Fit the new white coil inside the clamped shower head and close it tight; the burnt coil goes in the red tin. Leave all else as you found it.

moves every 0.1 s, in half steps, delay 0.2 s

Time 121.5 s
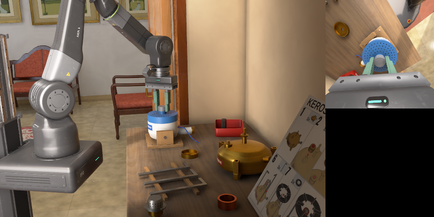C514 R496594595500600500414500551031e437467573

hold
R499498498500510500500
R499498498500518500500
R499498498500520500500
R499500498500518500500
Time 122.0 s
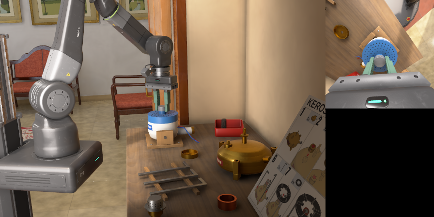C514 R496594595500600500417500556031e437467573

R499500498500512500500
hold
hold
hold
R499500498500502500511
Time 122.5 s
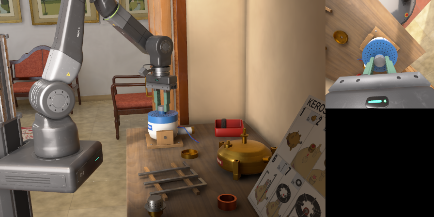C514 R496594595500600500424500565030e437467573

hold
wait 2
R499498498500494500500
R499498498500460500500
R499498498500422500500
R499498498500406500500
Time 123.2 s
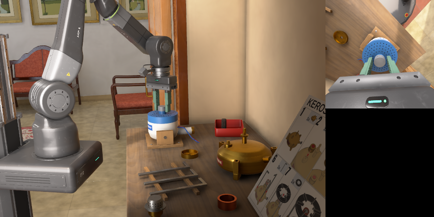C514 R496594595500600500423500564041e437467573

R499498498502402499500
R499498498502402499500
R499498498500402500500
R499500498500402500500
R499500498500404500500
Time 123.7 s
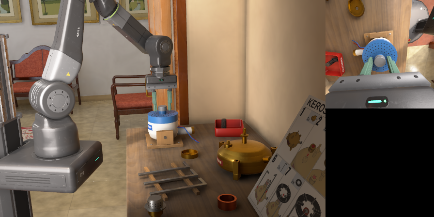C514 R496594595500600500401500484041e437467573

R499498498500404500500
R499498498500402500500
R499498498500402500500
R499500498500410500460
R499500498500444500500
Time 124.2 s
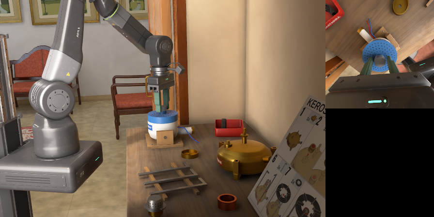C514 R496594595500600500455500411041e437467573

R499500498500480500500
hold
hold
hold
hold
